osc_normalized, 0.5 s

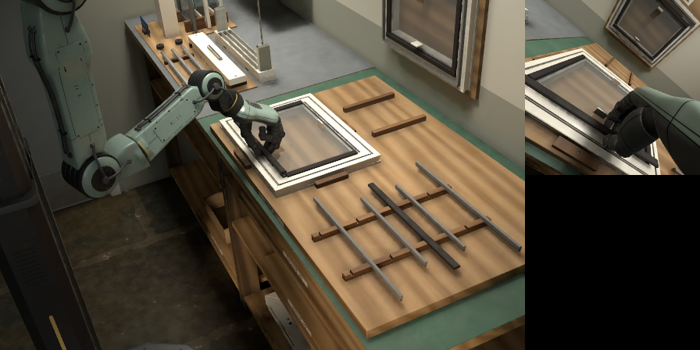R 491 133 70, 2 -2 -100, 100 0 2, 12, tips 19 40 149, 31 70 150, 8 70 150, -13 52 68. Base. Camera 39 -1225 979, 25 78 -57, 92 -37 -10

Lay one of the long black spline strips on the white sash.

[0.000, 0.000, 0.000, 0.000, 0.000, 0.000, 0.67, -0.004, -0.072, 0.014, 0.004, 0.044, 0.009, 0.001, 0.050, 0.011, 0.000, 0.000, 0.000, 0.000, 0.000, 0.000]
